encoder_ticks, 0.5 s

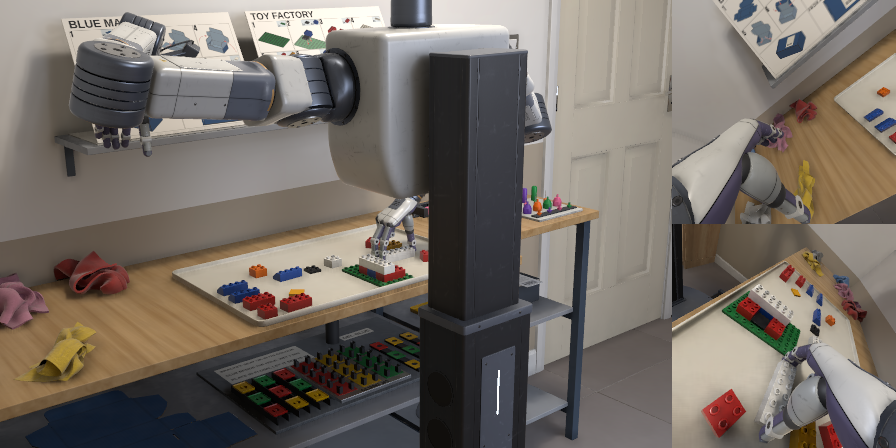R joints 47 56 -75 72 116 -58 -94, 486 -328 23, 0 0 -100, 2 100 0, 92, tips 15 -8 124, 24 99 125, 7 99 125, -10 40 63, -21 39 56. L joints 67 106 -51 137 85 -66 37, 379 381 397, 0 0 -100, -100 0 0, 96, tips 15 12 123, 21 -106 124, 4 -106 125, -13 -107 122, -28 -104 102. Torso joints 786. Base. Camera -1052 956 658, 78 -56 -27, -59 -81 -3
2579,2685,1200,2868,3365,1384,980,92,15,-8,124,24,99,125,7,99,125,-10,40,63,-21,39,56,2808,3258,1469,3606,3017,1296,2471,96,15,12,123,21,-106,124,4,-106,125,-13,-107,122,-28,-104,102,786,0,0,2048

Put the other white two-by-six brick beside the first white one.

2588,2693,1202,2883,3361,1367,982,77,16,20,127,23,84,127,6,86,125,-10,41,57,-21,40,52,2808,3259,1468,3606,3017,1297,2471,96,15,12,123,21,-106,124,4,-106,125,-13,-107,122,-28,-104,102,786,0,0,2048
